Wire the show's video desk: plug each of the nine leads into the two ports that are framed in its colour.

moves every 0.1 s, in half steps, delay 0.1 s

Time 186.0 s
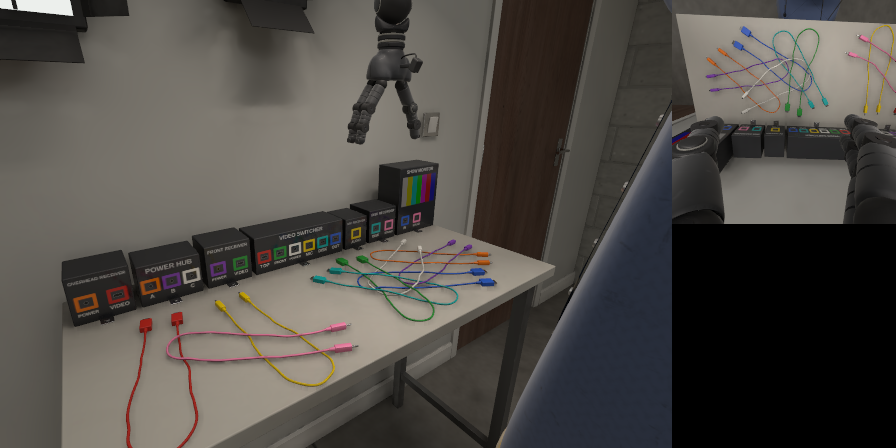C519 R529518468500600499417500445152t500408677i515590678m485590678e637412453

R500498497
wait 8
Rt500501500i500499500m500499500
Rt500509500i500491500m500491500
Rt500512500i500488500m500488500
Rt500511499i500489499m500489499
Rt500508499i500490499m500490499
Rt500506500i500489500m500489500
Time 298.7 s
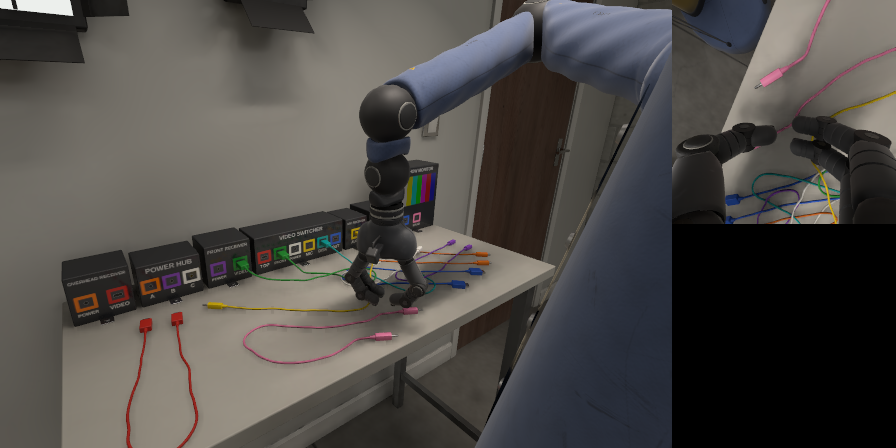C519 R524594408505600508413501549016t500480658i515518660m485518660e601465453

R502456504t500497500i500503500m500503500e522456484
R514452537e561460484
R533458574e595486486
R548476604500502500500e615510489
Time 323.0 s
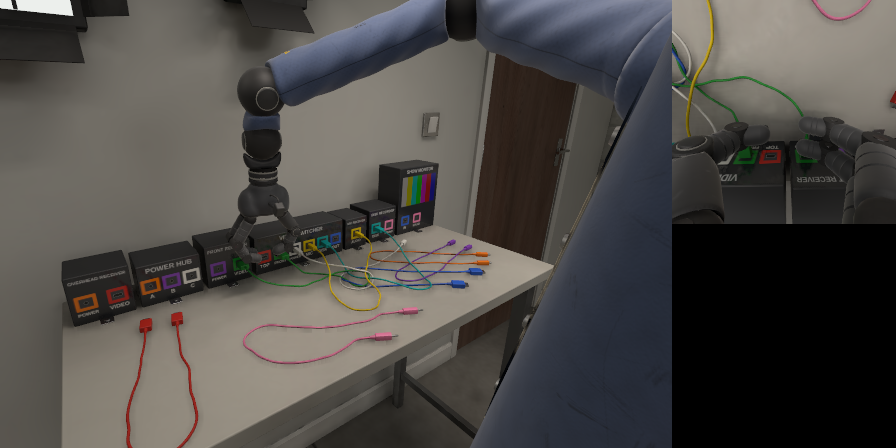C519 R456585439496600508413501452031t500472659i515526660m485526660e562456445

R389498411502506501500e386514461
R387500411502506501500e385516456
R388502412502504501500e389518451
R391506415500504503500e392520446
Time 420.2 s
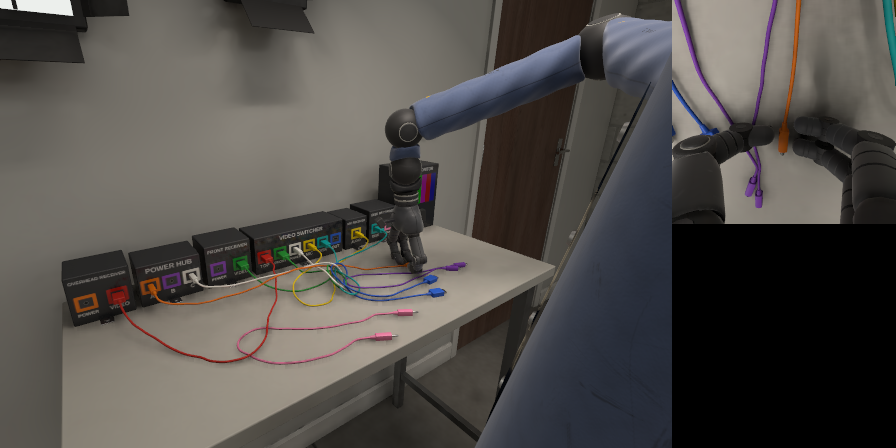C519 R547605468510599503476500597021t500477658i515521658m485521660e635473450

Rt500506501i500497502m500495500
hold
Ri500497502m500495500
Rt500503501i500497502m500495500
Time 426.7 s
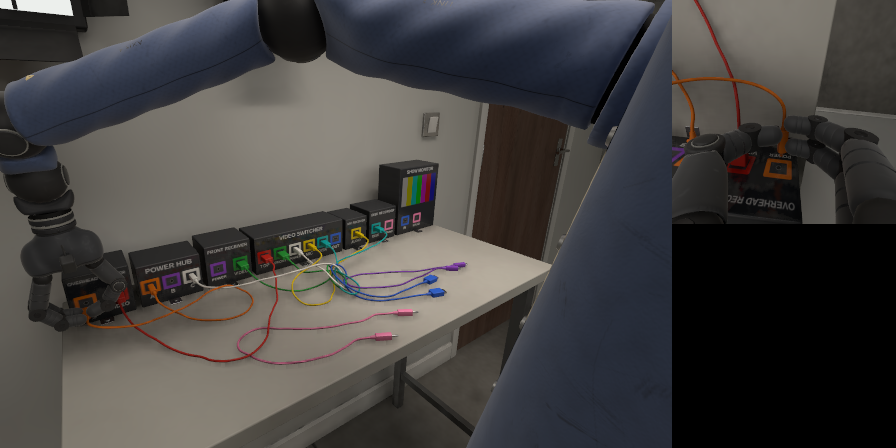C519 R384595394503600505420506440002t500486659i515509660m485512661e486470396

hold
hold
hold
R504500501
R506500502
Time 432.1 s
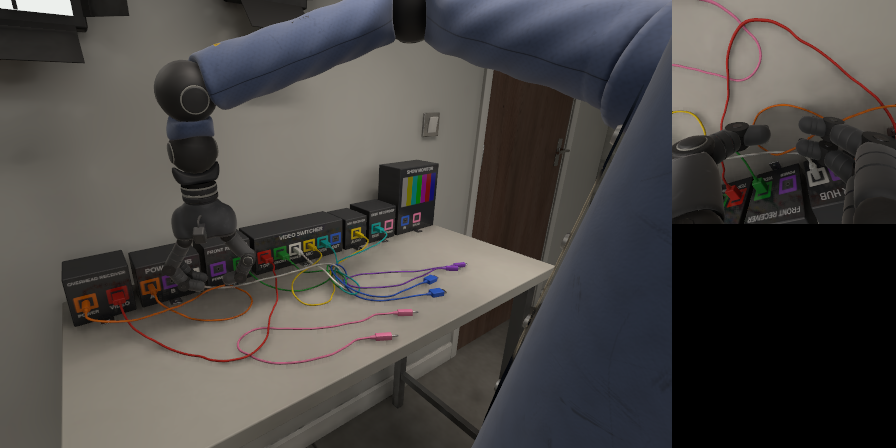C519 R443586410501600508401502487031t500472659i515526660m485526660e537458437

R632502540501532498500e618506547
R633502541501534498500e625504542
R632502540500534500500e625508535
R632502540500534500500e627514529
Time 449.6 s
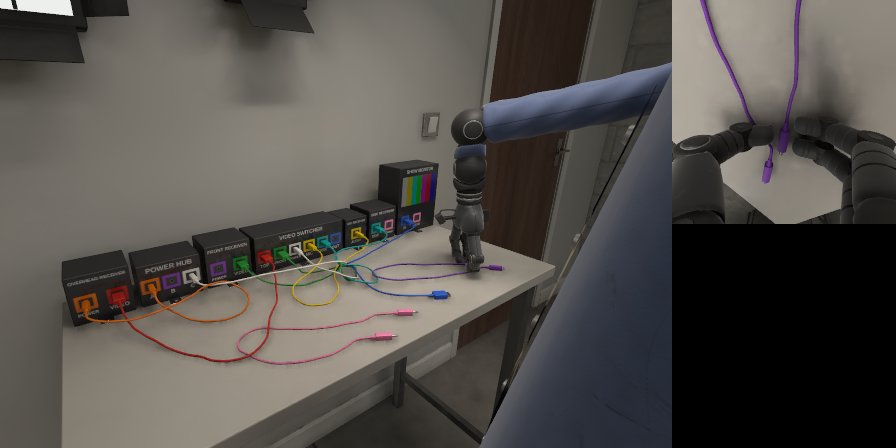C519 R587605469510599499503500600021t500477658i515520659m485521660e675489434

Rt500505501i500497502m500495501
Rt500505500m500495500
R502504497t500505500i500496501m500495500
Rt500504500i500496501m500495500
Ri500496501m500495500
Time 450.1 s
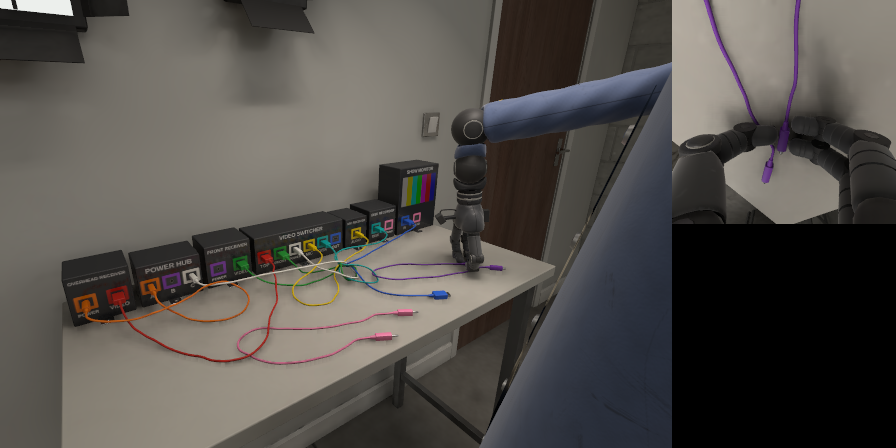C519 R587605469510599499503500600012t500482659i515517659m485516660e675489434

Rt500503500i500497501m500495500
Rt500499500i500497501m500500499
Rt500505497i500497499m500495497
Rt500514492i500490495m500488493
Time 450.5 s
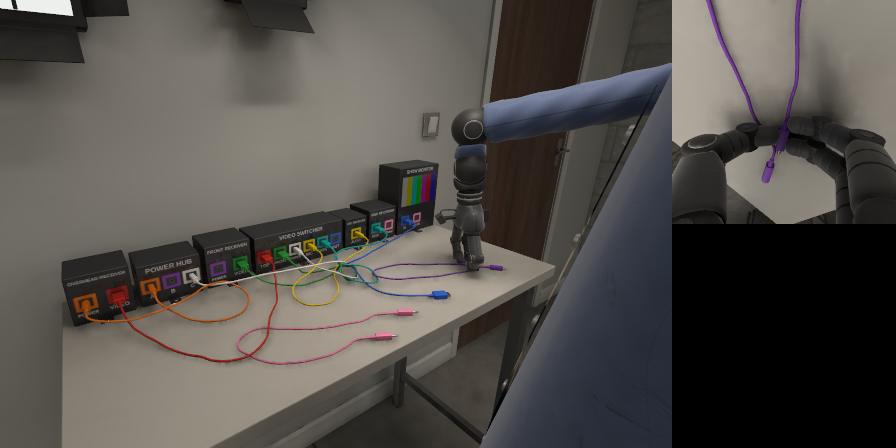C519 R588605469510599499503500600007t500483658i515513659m485513661e675489434

Rt500521487i500485492m500482490
Rt500521486i500484491m500481489
Rt500521486i500485492
Ri500485492
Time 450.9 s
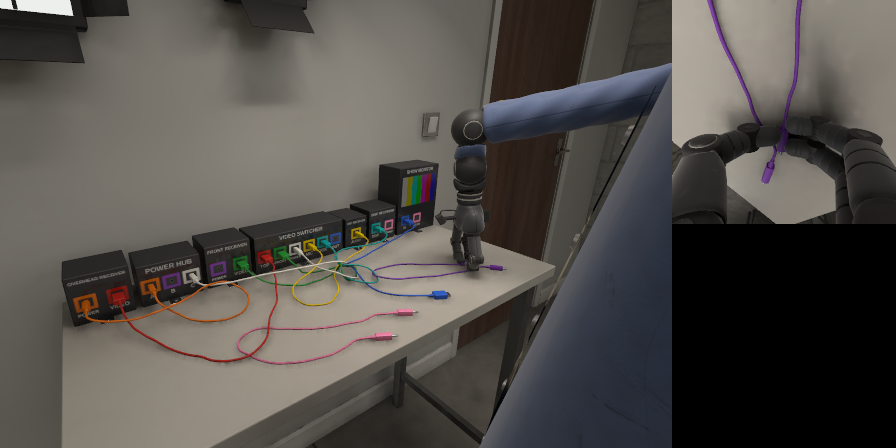C519 R588605469510599499503500600003t500485658i515511658m485512659e675489434

Rt500521486
Rm500480489
hold
R500492497
R500480497
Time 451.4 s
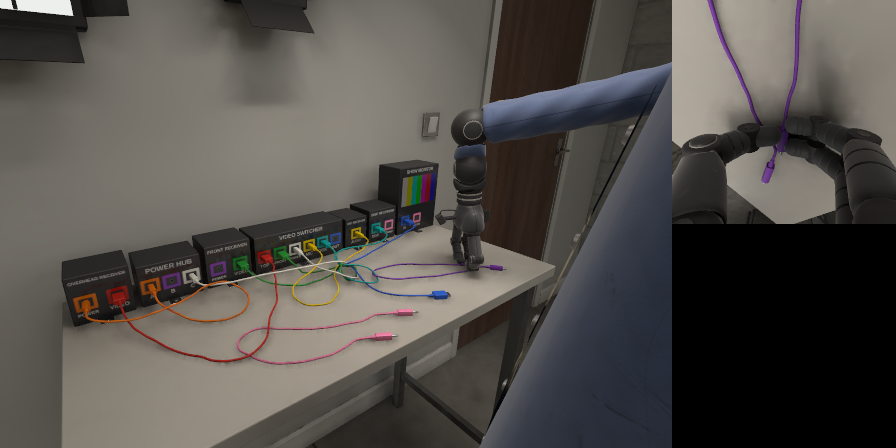C519 R588605469510599499503501600003t500485658i515510658m485512660e675489435

R500464497
R500450497t500522485i500484491m500480488e505478494
R498448496e502466494
R497456498e501468496
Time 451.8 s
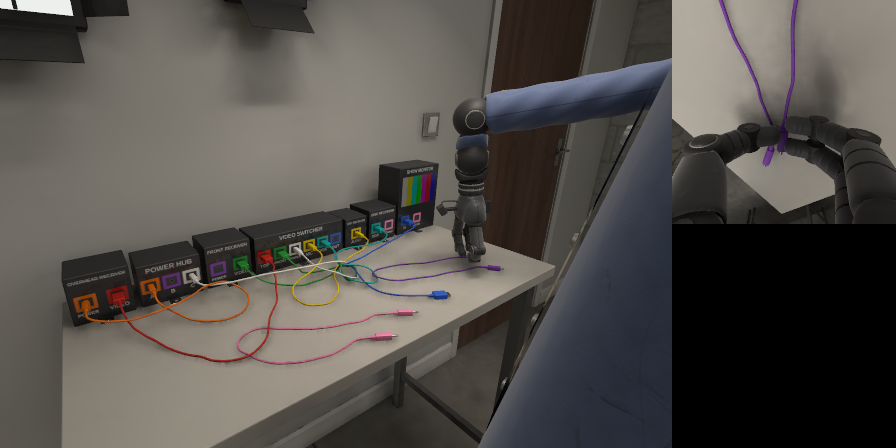C519 R588598469510599499503500600003t500486658i515510658m485512660e676487433

R498472499e502480497
Re501490498
R500496497
hold
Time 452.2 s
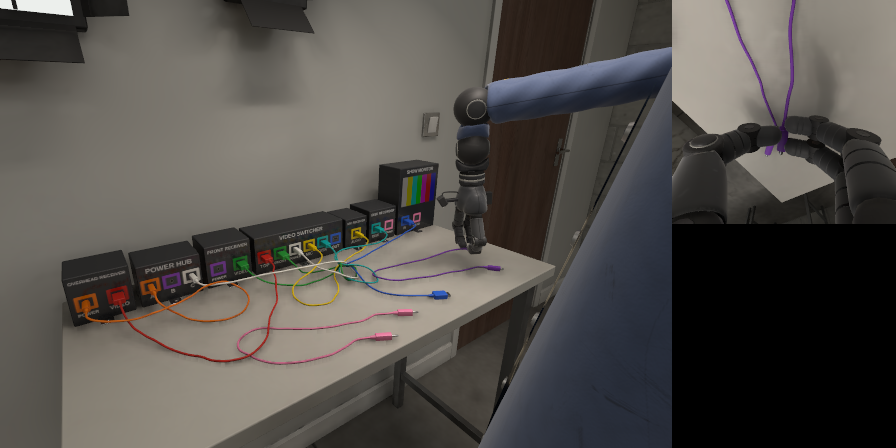C519 R587593469510599499503500600003t500486658i515510658m485512660e676482433

hold
hold
R483482492500492500500
R464466484500482500500e480476510
R436446475502472501500e458460518
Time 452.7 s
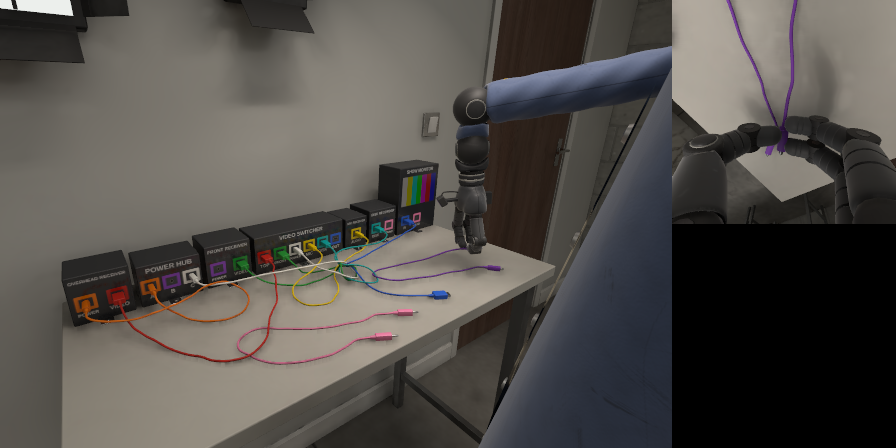C519 R586592468510599499501501600003t500486658i515510658m485512660e675481433

R412436467502464501500e443450524
R397434460500460500500e428448530
R390434459499456502500e422446528
R387436460499456502500e416446526
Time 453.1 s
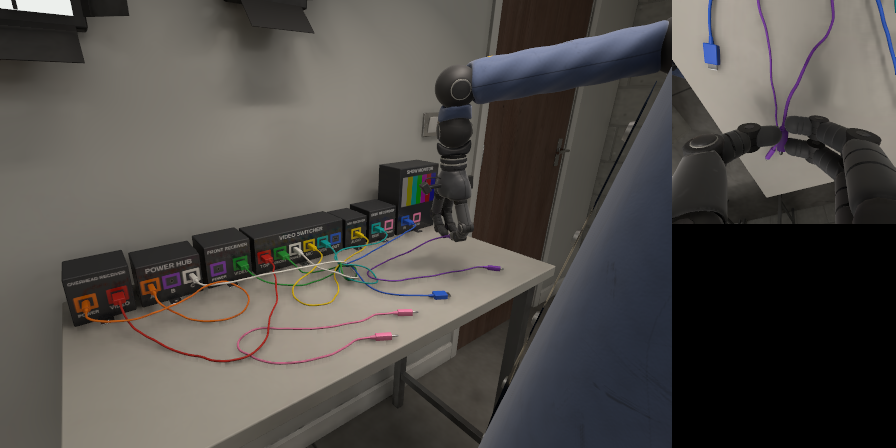C519 R570581462510599503477500597003t500486658i515510658m485512660e663470438

R387438460499456502500e412444522
R388440458499456502500e407422511
R391442458498458503500e411422504
R388444458498458503500e411440504
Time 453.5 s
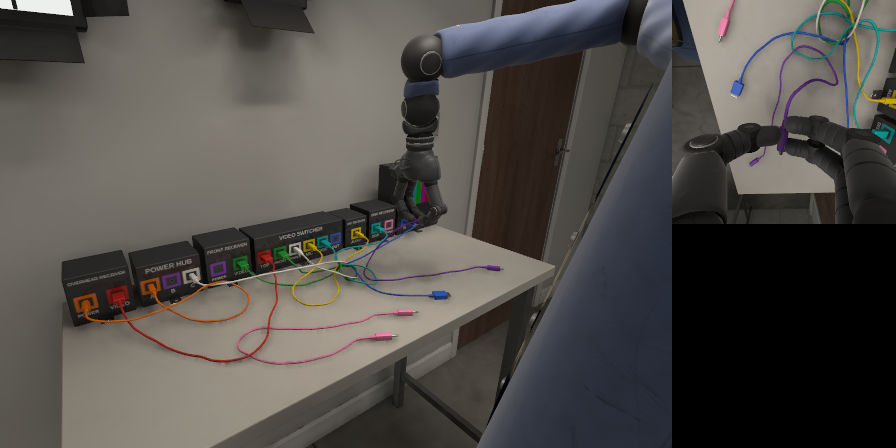C519 R546568454508600505447500585003t500486658i515510658m485512660e643455442

R384448457498456503500e407456506
R381456457499454502500e401462506
R379464456498454503500e399468505
R375476455498452503500e394474503
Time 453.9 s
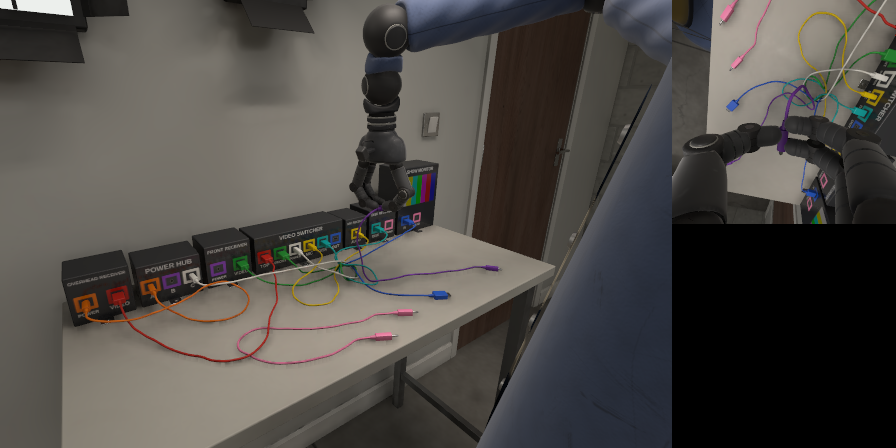C519 R522558446505600506423500564003t500486658i515510658m485512660e621443443

R375486455498452503500e390482500
R375498455499452502500e389490499
R378506455499452502500e387498498
R376518454498452503500e386506497
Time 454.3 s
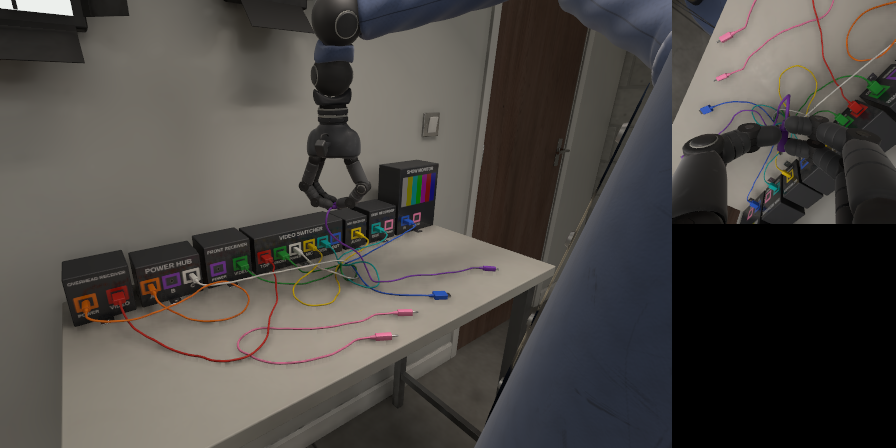C519 R495555437503600506406501533003t500486658i515510658m485512660e596437442

R377528457498454503500e385512494
R381538457499456502500e384522493
R382546459499456502500e382528489
R384552460499456502500e386534487
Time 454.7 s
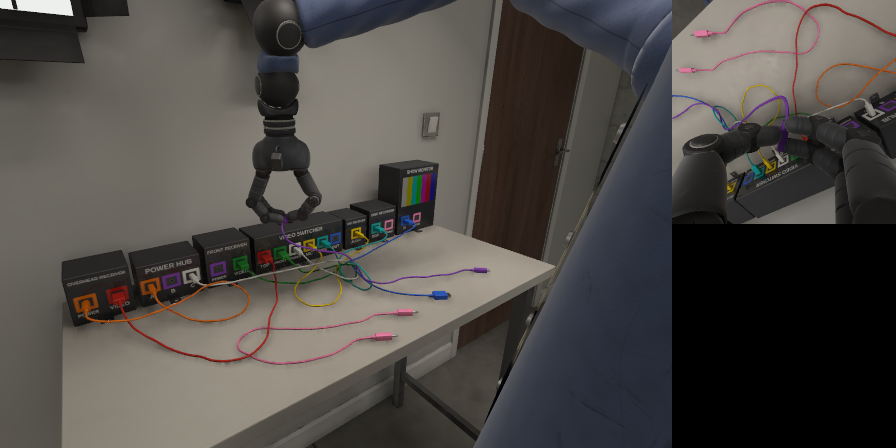C519 R469561428501600504400501499003t500486658i515510658m485512660e570438440

R388556461499456502500e390536482
R390556462499456502500e393552484
R392554463499458502500
R395556466499460502500
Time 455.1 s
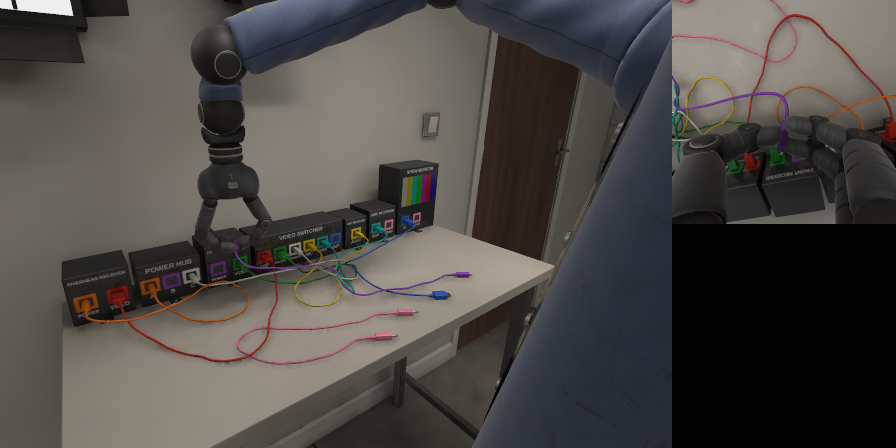C519 R445573419500600502406501467003t500486658i515510658m485512660e545445435

R397558473499462502500
R409560487500470503500e412546467
R428558504500480503500
R454546517500490503500
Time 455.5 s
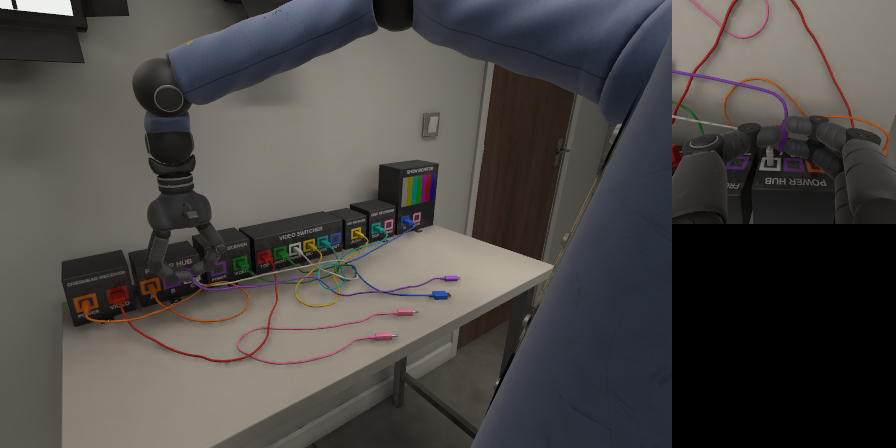C519 R424585413500600501418501443003t500486658i515510658m485512660e524455428

R476534521502496501500
R489516517
hold
hold
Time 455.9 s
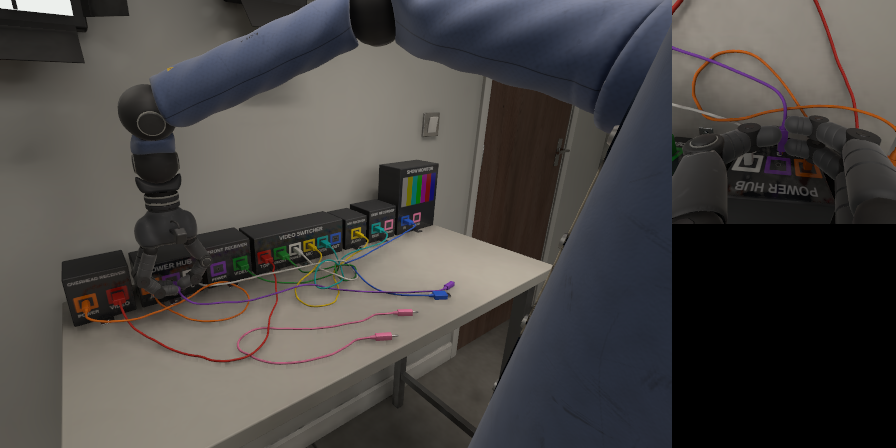C519 R417593417500600501421500439003t500486658i515510658m485512660e517461425

R501498498
hold
hold
hold
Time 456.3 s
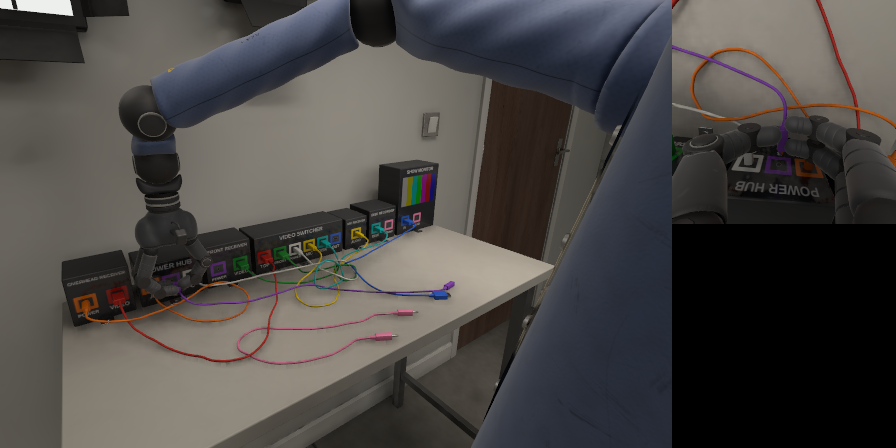C519 R417594417499600501421500439003t500486658i515510658m485512660e517461425

R501498498
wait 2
R500498497
hold
R497498500
R492500507
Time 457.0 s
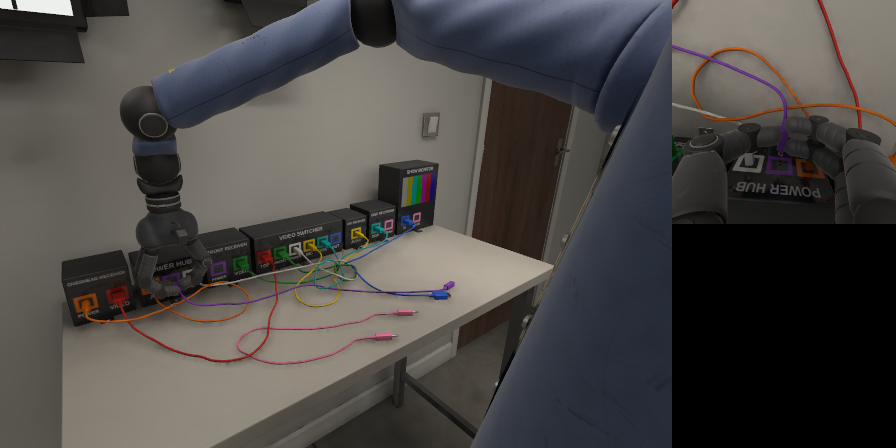C519 R417594417499600501421500439003t500486658i515510658m485512660e517461426

R489502511500502500500
R487502513
R487502513500502500500
R490506513
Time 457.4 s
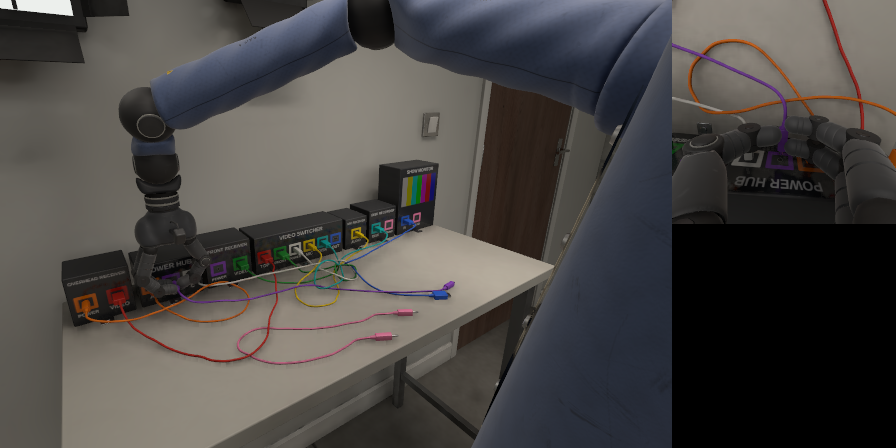C519 R415594420499600501420500439003t500486658i515510658m485512660e516462425

R491508511
R494506508
R495506506
hold
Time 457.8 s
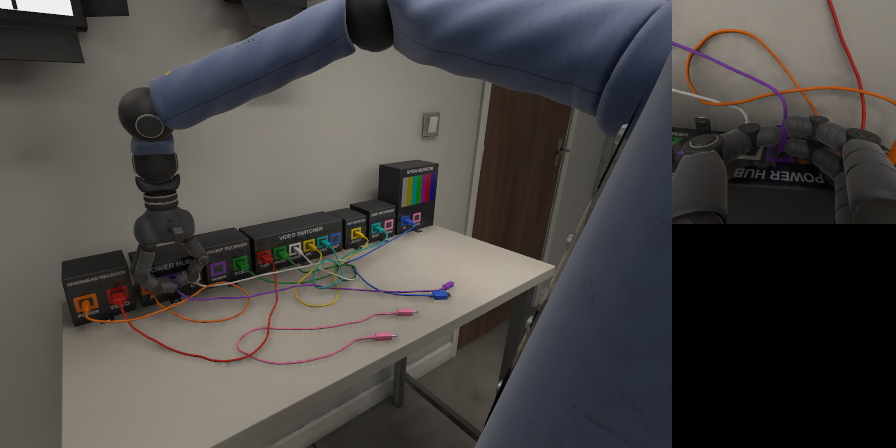C519 R413594421499600501420499440003t500486659i515510658m485511660e516463425

hold
R495508506
R495510506
R495510503
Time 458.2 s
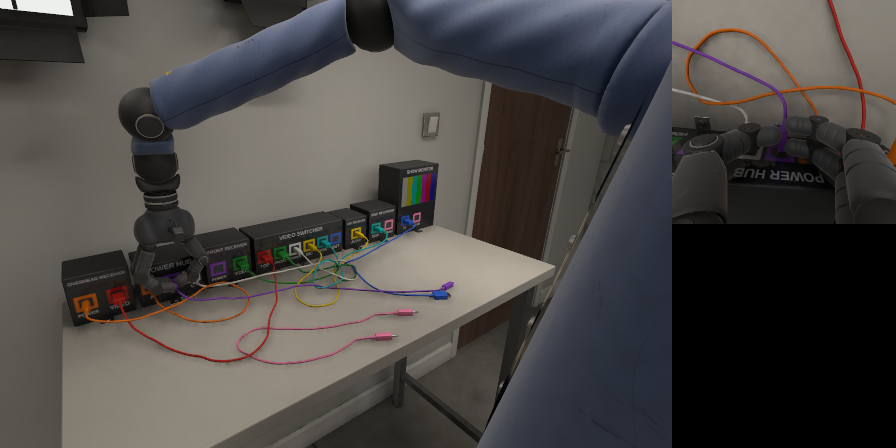C519 R413594421499600501420499440003t500485659i515510658m485511660e515464425

R495506503
R495504503
R496502505
R499502507e492500494
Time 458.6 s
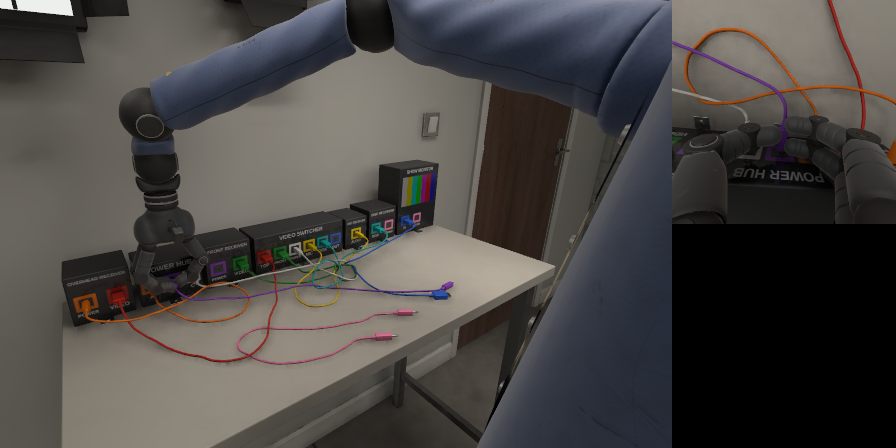C519 R413594421498600500420499440003t500485659i515510658m485511660e516464425

R499504507e492500494
R499506507
R498508506
R496508505
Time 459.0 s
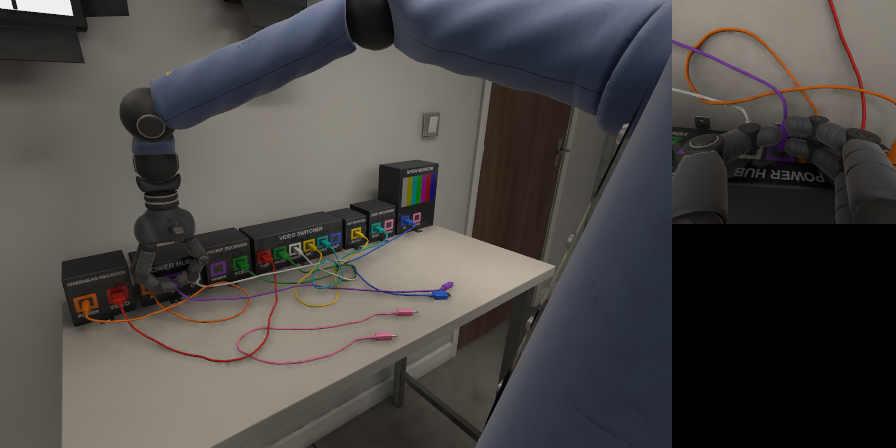C519 R413594422498600500420499440003t500486659i515510658m485512660e516463425

R496506505
hold
R496506505
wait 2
R493506509503502500500t500524483i500483490m500478487
R489506514506502502500
R485504519
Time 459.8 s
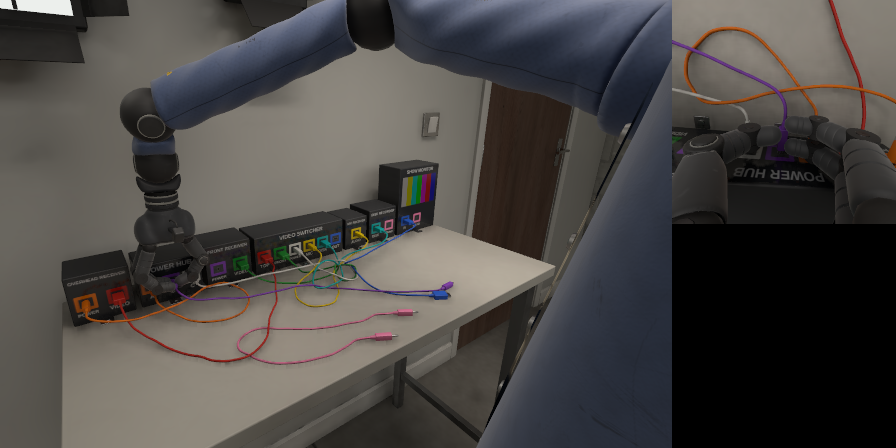C519 R413594422497600501420499440003t500485659i515510658m485511661e516463425

R485502519506500499500
R485502519
R486502517503502500500
R488504519t500526481i500482489m500478486
